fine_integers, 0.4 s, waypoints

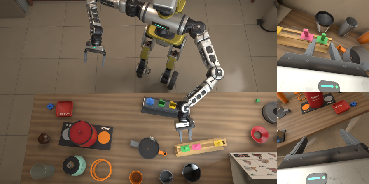R 453 -326 991, 77 16 -62, 21 -98 0, 110. L 673 402 953, 67 43 -60, 54 -84 0, 44. Base. Camera 941 228 2288, -30 -15 -94, -40 92 -1
45297,-32558,99148,-27302,-2887,-13312,11000,67291,40238,95308,-24957,-7380,-12539,4404,0,0,0

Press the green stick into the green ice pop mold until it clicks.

45295,-32562,99145,-27298,-2889,-13313,11000,67643,40357,95134,-24962,-7230,-12652,4404,-24,3,-1
